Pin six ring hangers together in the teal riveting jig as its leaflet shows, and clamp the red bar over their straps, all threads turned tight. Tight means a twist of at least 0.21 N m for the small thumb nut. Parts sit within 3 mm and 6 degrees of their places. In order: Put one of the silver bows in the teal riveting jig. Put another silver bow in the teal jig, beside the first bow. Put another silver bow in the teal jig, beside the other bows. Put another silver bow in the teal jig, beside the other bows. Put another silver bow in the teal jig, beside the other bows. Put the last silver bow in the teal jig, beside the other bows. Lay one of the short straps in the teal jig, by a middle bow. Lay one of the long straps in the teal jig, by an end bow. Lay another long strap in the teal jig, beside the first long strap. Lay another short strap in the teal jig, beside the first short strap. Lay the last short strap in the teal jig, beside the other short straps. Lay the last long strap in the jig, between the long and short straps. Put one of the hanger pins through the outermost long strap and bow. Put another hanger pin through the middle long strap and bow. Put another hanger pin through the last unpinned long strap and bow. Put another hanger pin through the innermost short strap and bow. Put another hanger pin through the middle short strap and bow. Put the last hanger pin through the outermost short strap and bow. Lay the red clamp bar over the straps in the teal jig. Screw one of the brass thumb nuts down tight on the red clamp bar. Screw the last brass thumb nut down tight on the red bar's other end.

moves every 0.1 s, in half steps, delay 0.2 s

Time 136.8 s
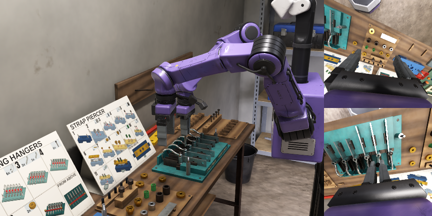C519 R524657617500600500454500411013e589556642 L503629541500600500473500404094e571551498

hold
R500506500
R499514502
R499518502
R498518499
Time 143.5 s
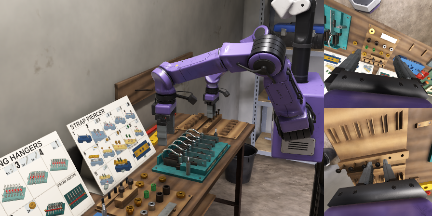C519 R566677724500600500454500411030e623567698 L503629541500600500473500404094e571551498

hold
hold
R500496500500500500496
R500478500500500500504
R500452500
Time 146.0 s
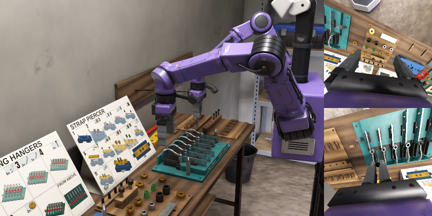C519 R538652652500600501454501411013e604547659 L503629541500600500473500404094e571550498

R460514396e454520445
R469526420e459522457
R481532451e466518473
R491528474e477514485
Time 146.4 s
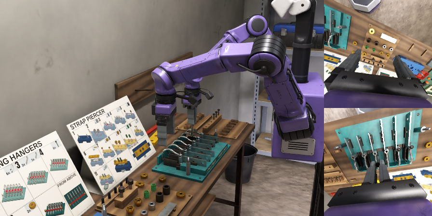C519 R531653633500600501454501411013e597550649 L503629541500600500473500404094e571551498

R496518493
R499510498
hold
hold
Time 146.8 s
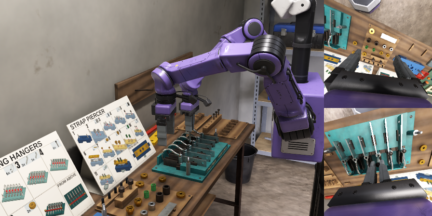C519 R529658628500600500454500411013e594552647 L503629541500600500473500404094e571551498

hold
hold
R499506502
R499512502
R500518500
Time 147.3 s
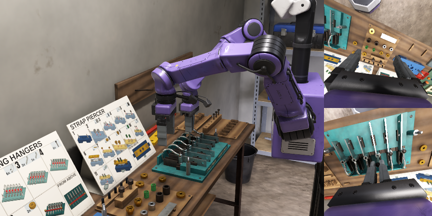C519 R529658628500600500454500411013e593552647 L503629541500600500473500404094e571551498

R501518498
R499516498
R499514498
R498516499
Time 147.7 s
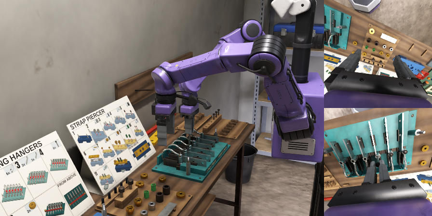C519 R529661628500600500454500411013e592553646 L503629541500600500473500404094e571551498

R500520500
R502526501
R504530501
R504534501
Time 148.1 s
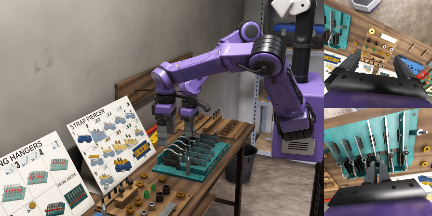C519 R529664628500600500454500411013e590555646 L503629541500600500473500404094e571551498

R501534502
R501532502
R499530502
R500526500
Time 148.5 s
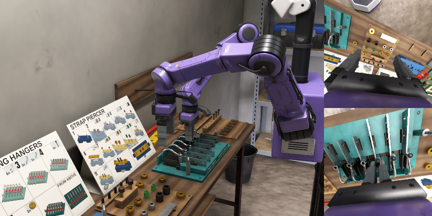C519 R529670628500600500454500411013e588557645 L503629541500600500473500404094e571551498

R500522500
R500514500
hold
hold
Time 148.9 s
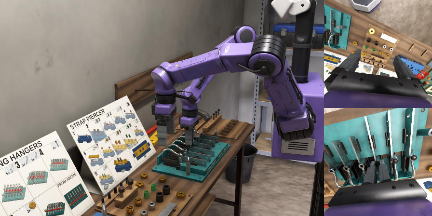C519 R529674628500600500454500411013e586559645 L503629541500600500473500404094e571551498

hold
R502500501500500500517
hold
hold
hold
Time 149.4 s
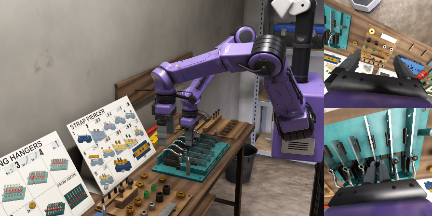C519 R529674628500600500454500411013e585559645 L503629541500600500473500404094e571551498

hold
hold
R500496500
R501476502
R505456512
